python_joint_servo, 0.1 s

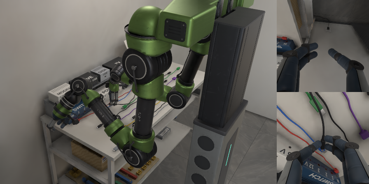R joints -8 6 98 -22 -73 -133, 557 -177 834, 3 12 -99, -81 59 5, 6, tips 0 -12 144, 12 12 146, -12 10 147. L joints -3 -4 129 -41 -99 -95, 493 275 971, 43 -1 -90, 1 100 0, 24, tips 0 21 145, 12 -20 147, -12 -20 147. Torso joints 642. Base. Camera -354 920 1764, 48 -71 -51, -82 -57 3
right.servo_j([-0.142, 0.099, 1.714, -0.386, -1.273, -2.319])
right.gripper.move(0.006)
right.move_thumb(0.000, -0.012, 0.144)
right.move_index(0.012, 0.012, 0.146)
right.move_middle(-0.012, 0.010, 0.147)
left.servo_j([-0.047, -0.065, 2.251, -0.721, -1.722, -1.657])
left.gripper.move(0.024)
left.move_thumb(0.000, 0.021, 0.145)
left.move_index(0.012, -0.020, 0.147)
left.move_middle(-0.012, -0.020, 0.147)
torso.move(0.642)
base.move(0.000, 0.000, 0.000)

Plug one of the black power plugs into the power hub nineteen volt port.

right.servo_j([0.017, 0.145, 1.657, -0.474, -1.377, -2.106])
right.gripper.move(0.000)
right.move_thumb(0.000, 0.005, 0.136)
right.move_index(0.012, -0.002, 0.140)
right.move_middle(-0.012, -0.005, 0.140)
